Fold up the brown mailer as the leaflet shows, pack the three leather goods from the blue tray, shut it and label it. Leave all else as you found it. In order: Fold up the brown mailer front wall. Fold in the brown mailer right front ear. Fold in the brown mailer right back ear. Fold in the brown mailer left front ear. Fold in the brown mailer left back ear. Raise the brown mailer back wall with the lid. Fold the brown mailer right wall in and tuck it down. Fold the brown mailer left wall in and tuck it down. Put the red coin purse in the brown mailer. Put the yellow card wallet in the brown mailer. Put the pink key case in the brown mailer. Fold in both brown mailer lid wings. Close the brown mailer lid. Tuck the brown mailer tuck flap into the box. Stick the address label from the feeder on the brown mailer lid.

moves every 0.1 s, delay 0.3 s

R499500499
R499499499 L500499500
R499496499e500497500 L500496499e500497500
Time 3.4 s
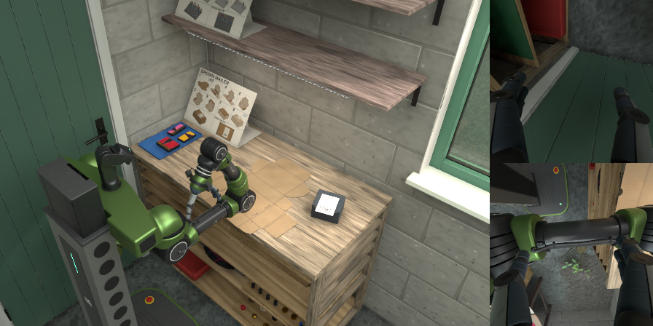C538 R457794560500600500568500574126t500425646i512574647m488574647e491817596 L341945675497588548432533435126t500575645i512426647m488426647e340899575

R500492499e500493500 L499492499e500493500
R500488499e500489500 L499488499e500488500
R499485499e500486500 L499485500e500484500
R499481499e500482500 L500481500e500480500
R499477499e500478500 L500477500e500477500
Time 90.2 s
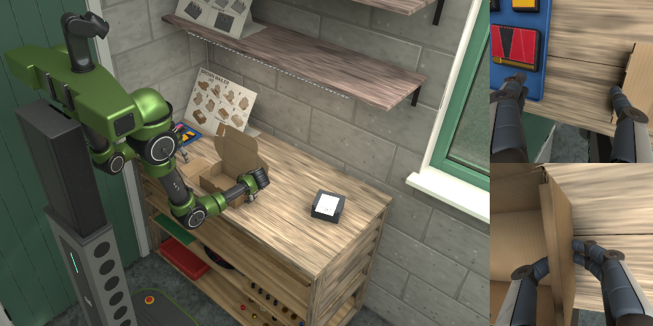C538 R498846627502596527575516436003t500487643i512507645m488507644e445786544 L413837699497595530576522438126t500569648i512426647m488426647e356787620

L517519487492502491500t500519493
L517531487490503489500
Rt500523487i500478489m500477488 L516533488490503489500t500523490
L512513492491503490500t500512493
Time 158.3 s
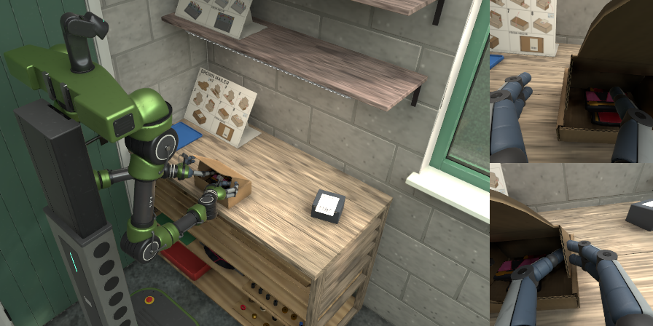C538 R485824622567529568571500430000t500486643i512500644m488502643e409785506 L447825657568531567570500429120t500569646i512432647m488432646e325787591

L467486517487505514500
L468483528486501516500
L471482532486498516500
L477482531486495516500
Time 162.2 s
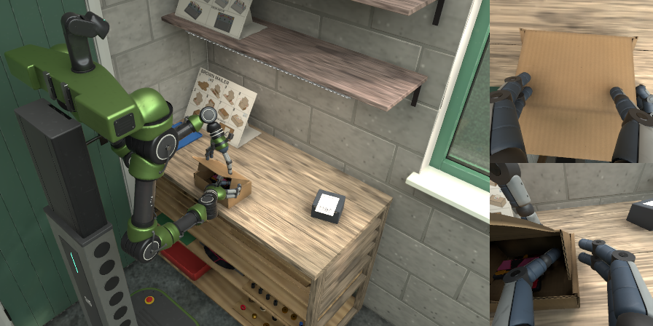C538 R485825623567530568571500430028t500475645i512521646m488519645e410785506 L468812646497600503569505428120t500569645i512432647m488432646e383780621

R474498480493493507500
R469497476491492509500 Lt500500501
R465497474491492512500
R462497473491493515500
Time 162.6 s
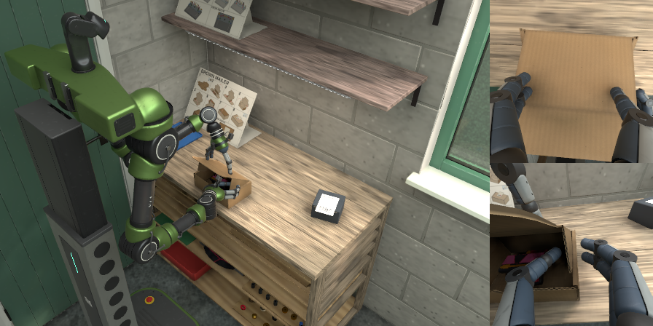C538 R482825620564533569574500432029t500476645i512522646m488522647e408785504 L468812646497600503569505428121t500570645i512432647m488432646e383780621

R460497474490494517500 L497504498
R459497476490494518500 L493510496500500500500
R460496482490495519500 L490516493499500500500t500499500
R462496489490495519500 L489520492499500499500
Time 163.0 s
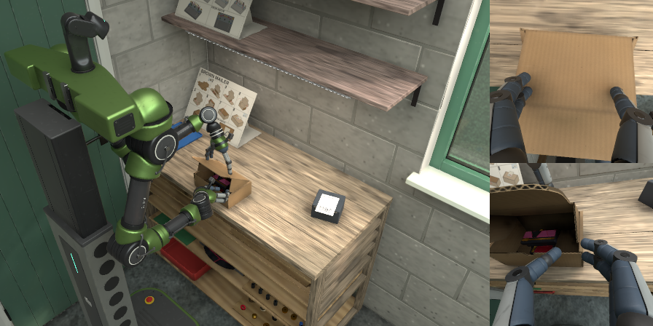C538 R469824611551549570579505439029t500476645i512522646m488522647e401781498 L468812646497600503569505428121t500570646i512432647m488432646e383780621

R465496500490495519500 L490522492499500499500t500498500
R468496509490494519500 L491522493t500498500
R471495516490495518500 L493523494499499499500
R474496517491495517500 L494523495t500498500
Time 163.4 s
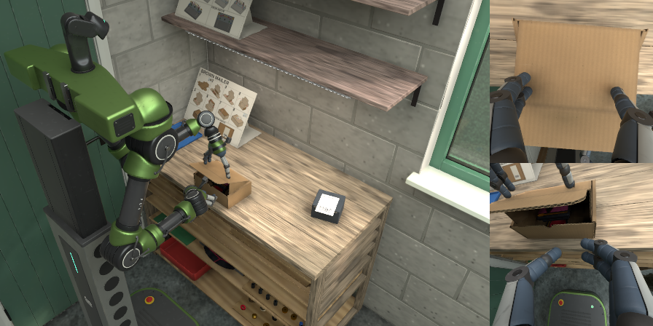C538 R455823606534567566580516443029t500476645i512522646m488523647e397777492 L465817644498600502569503428121t500570646i512432647m488432646e380781619

R479496515493496514500 L495518497499500499500
R485497511495497510500 L497510498
R491498506
L498501499
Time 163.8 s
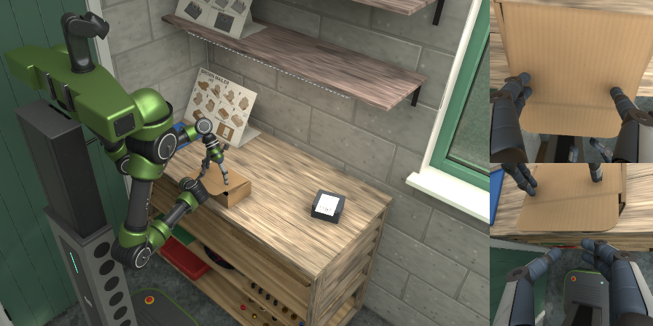C538 R446822611515579559579526445029t500476645i512522646m488522647e405781494 L463825642498600501570502429121t500569645i512432647m488432646e375783617

hold
hold
Lt500499501m500501501
hold
